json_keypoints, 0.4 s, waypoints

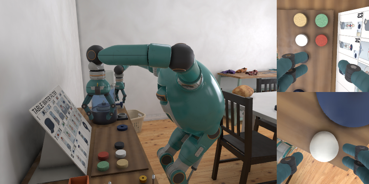R 393 -276 63, 0 0 -100, 53 -85 0, 63, tips 0 -41 146, 12 39 147, -12 39 147. L 535 375 190, 1 2 -100, 100 -6 1, 49, tips 0 33 145, 12 -32 146, -12 -32 147. Base. Camera 515 1054 438, -19 -95 -23, -98 20 -2
{"right": {"points": [393.1, -276.7, 183.4, 370.7, -241.2, 63.6, 414.9, -311.6, 63.3], "thumb": [0.0, -40.9, 145.5], "index": [11.5, 39.4, 146.6], "middle": [-11.5, 39.2, 146.6]}, "left": {"points": [533.9, 373.3, 309.5, 569.7, 373.3, 190.0, 501.2, 377.4, 189.2], "thumb": [0.0, 33.3, 145.2], "index": [11.5, -32.4, 146.3], "middle": [-11.5, -32.3, 146.7]}, "base": [0.0, 0.0, 0.000]}

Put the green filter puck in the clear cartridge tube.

{"right": {"points": [393.2, -276.6, 183.6, 370.7, -241.1, 63.7, 415.0, -311.7, 63.5], "thumb": [0.0, -40.8, 145.5], "index": [11.5, 39.8, 146.6], "middle": [-11.5, 39.3, 146.6]}, "left": {"points": [538.0, 444.7, 245.3, 570.9, 453.7, 125.3, 504.4, 436.4, 125.4], "thumb": [0.0, 32.9, 145.5], "index": [11.5, -31.8, 146.7], "middle": [-11.5, -32.2, 146.8]}}
